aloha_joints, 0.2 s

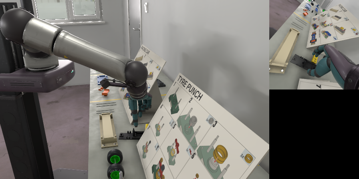R joints 65 73 61 79 -26 69 -104, 508 -162 81, 2 0 -100, -5 100 0, 57, tips 15 11 125, 24 83 125, 6 83 125, -9 40 66, -21 39 60. Torso joints 713. Base. Camera 631 -906 482, -16 92 -35, 99 16 -3
[1.127, 1.275, 1.063, 1.383, -0.453, 1.202, -1.810, 0.60, 0.015, 0.011, 0.125, 0.024, 0.083, 0.125, 0.006, 0.083, 0.125, -0.009, 0.040, 0.066, -0.021, 0.039, 0.060, 0.713, 0.000, 0.000, 0.000]

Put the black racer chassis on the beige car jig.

[1.095, 1.314, 1.039, 1.344, -0.472, 1.228, -1.845, 0.60, 0.015, 0.010, 0.125, 0.024, 0.083, 0.125, 0.006, 0.083, 0.125, -0.009, 0.040, 0.067, -0.021, 0.039, 0.060, 0.713, 0.000, 0.000, 0.000]
